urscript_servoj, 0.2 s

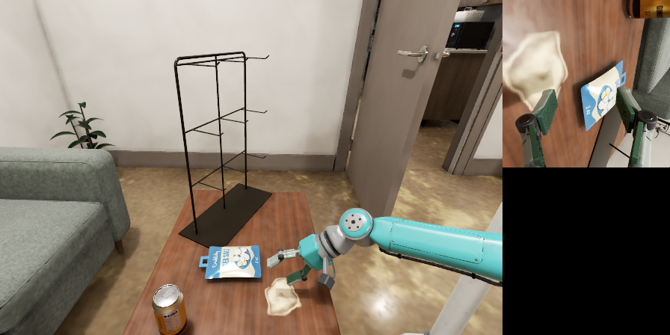R joints 41 1 72 47 -43 21, 782 -271 80, 74 0 -67, 67 1 74, 70. Camera 838 195 628, 4 -89 -46, -100 -5 0
servoj([0.7221, 0.0123, 1.2505, 0.8132, -0.7481, 0.3719])
rq_move(69)

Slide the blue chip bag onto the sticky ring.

servoj([0.7297, 0.0325, 1.2245, 0.8195, -0.7498, 0.3595])
rq_move(175)
